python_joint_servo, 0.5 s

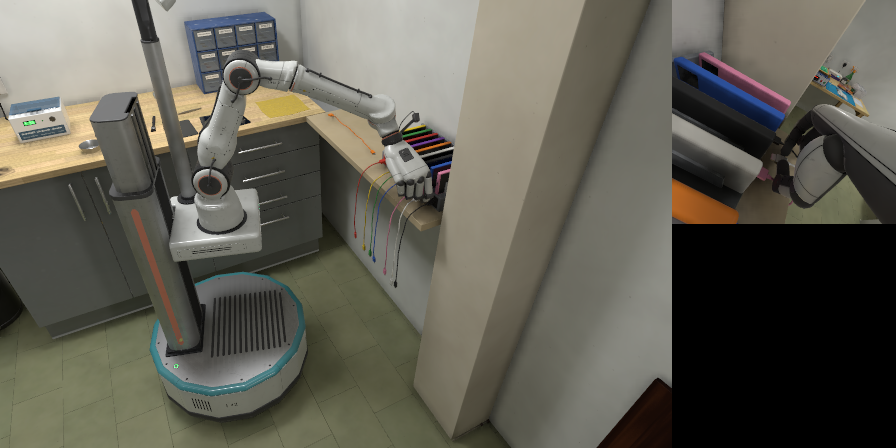R joints 7 17 97 -58 58 77, 687 -180 927, 16 3 -99, 29 -96 2, 0, tips 24 51 155, 26 81 158, 9 64 89, -14 61 79, -32 59 72. Torso joints 392. Base. Camera 241 -1273 1728, 13 78 -61, 98 -18 -1
arm.servo_j([0.124, 0.293, 1.694, -1.010, 1.011, 1.351])
arm.gripper.move(0.000)
arm.move_thumb(0.024, 0.051, 0.155)
arm.move_index(0.026, 0.081, 0.158)
arm.move_middle(0.009, 0.064, 0.089)
arm.move_ring(-0.014, 0.061, 0.079)
arm.move_little(-0.032, 0.059, 0.072)
torso.move(0.392)
base.move(0.000, 0.000, 0.000)

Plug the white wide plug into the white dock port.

arm.servo_j([0.098, 0.334, 1.650, -1.062, 1.059, 1.409])
arm.move_thumb(0.025, 0.063, 0.150)
arm.move_index(0.028, 0.069, 0.151)
arm.move_ring(-0.014, 0.060, 0.080)
arm.move_little(-0.031, 0.059, 0.072)
